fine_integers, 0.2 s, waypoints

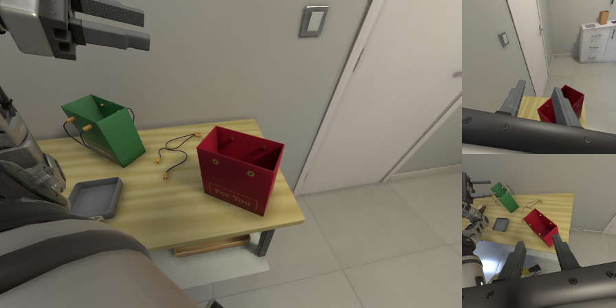R 346 -42 501, 24 72 -65, 91 -40 -11, 45. L 297 329 426, 84 -47 -28, -54 -74 -39, 45. Base. Head 33 44. Camera 109 45 474, 61 40 -69, 55 -84 0
34627,-4155,50054,-20872,-12923,-8614,4504,29704,32866,42603,22064,-11040,18542,4458,0,0,0,5791,7596

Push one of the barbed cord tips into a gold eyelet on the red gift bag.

36014,-638,46513,-20668,-14155,-7810,4504,32576,34697,38414,23018,-11093,17310,4458,-2,-1,2,5775,7583
